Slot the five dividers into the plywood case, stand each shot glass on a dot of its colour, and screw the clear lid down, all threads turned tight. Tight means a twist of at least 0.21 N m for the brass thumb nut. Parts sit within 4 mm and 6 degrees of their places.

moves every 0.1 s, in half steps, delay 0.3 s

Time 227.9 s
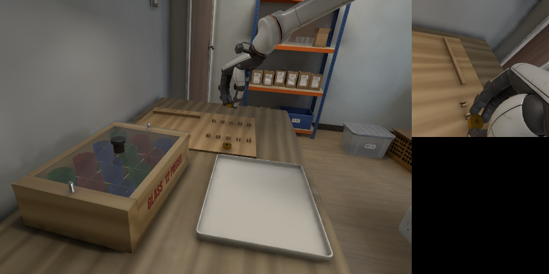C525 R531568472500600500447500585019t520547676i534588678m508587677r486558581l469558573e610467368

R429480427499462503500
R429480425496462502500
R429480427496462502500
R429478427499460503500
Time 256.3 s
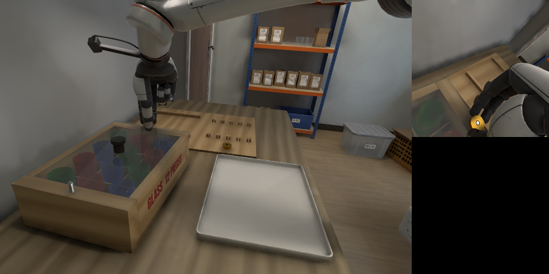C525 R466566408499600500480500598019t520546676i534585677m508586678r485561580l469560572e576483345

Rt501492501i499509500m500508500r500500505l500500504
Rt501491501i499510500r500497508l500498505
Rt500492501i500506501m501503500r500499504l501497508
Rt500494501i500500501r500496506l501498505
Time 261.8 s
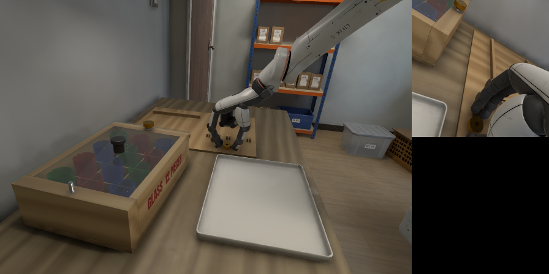C525 R525590428500600500410500544034t521539676i534594678m509594678r486557594l469556584e612461358

Rt500505500i500495500m500495500
Rt500500499i499500500m500498500
R502500499t500506498i499498499m500498499r500500499l501500499
Rt501512496i499495498m500496497r500500496l501500496
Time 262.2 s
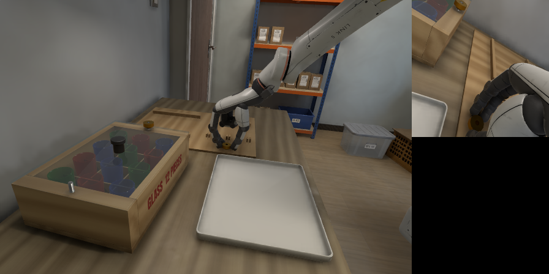C525 R525590428500600500410500544024t521543677i534588678m509588678r486557594l469556584e612461358

Rt501514496i499494498m499495497
R500494500t501512497m499496498r500500496l501501496
R502472499t500510498i499495499r500500496l501501496
R501444497r500500496
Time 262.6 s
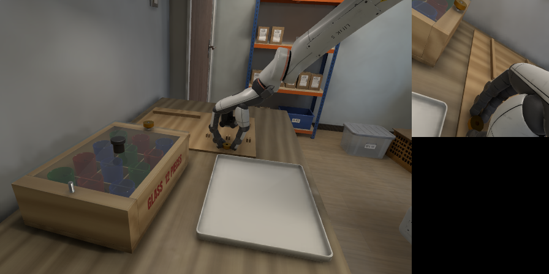C525 R525590428500600500410500544021t521544676i534587678m509586678r486557592l470556583e612461358

R494418490500498500500t500511497i499494498r500501496l500501497
R485404480498494501500t501513497i499493498m500495498r500501496l500501497
R474404467500488500500t501514496m500494498r500501496l500501497
R463414452500484500500i499493498r499501496l500501497
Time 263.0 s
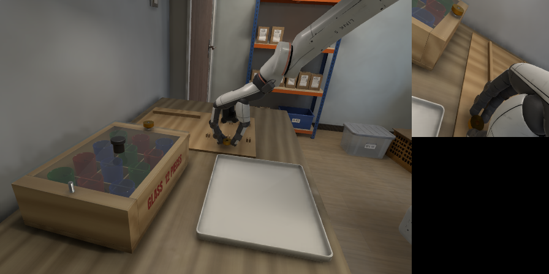C525 R525584428500600500410500544021t521545676i534587678m508586677r486557587l470557578e614459356

R451430438499480498500
R444444430499476498500r499502498l500501498
R439464425498474501500
R435476420498472501500
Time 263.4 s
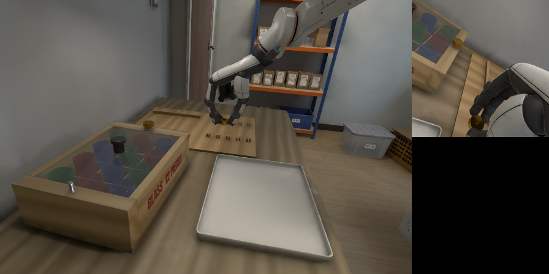C525 R520565421500600500407500536020t521545676i534587678m508586678r486558582l470558574e619455348

R435488419498472501500i498492498r500502499
R432496418499472503500
R432500418499472503500
R432498418498472501500
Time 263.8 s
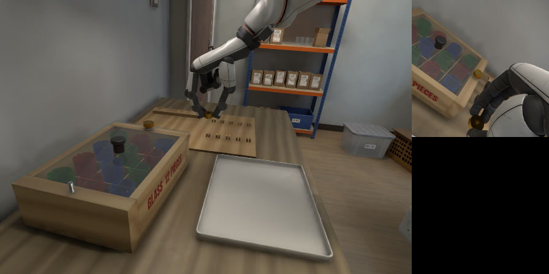C525 R506556405501600500402501518020t521545676i534587678m508586678r486559580l469559572e616454345

R435498419498472501500
R434498417497472503500
R435498419497474503500
R432498418499472503500
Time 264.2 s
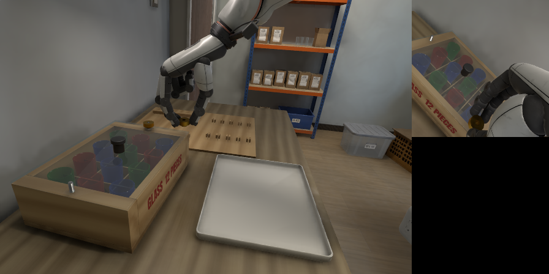C525 R493556390501600501400501499020t521545676i533587678m508586678r486561579l469559572e608457344

R432498418499472503500
R435498419499472503500
R435498419497472503500
R435498419496472502500
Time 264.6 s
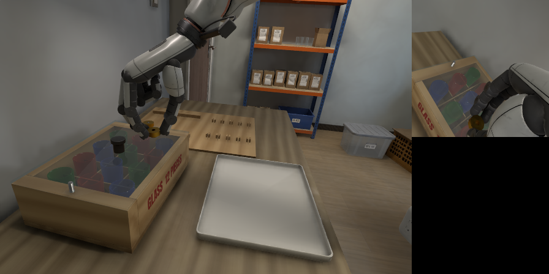C525 R476555369501600500403501475020t521545676i533587678m508586678r486561579l469559572e598463343

R435498420498474501500
R436500422499474503500
R448508437499478503500t500513497i499491497
R465514456497486503500
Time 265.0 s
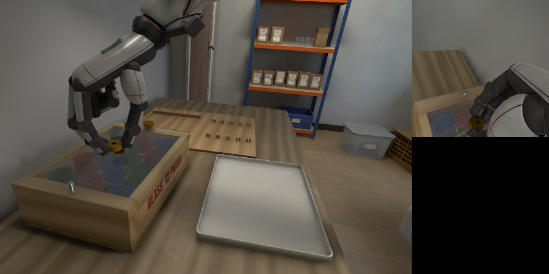C525 R461555352501600500411501455020t521545676i533587678m508586678r486561579l469559572e585472341

R483510479497494503500
hold
R503498501
hold
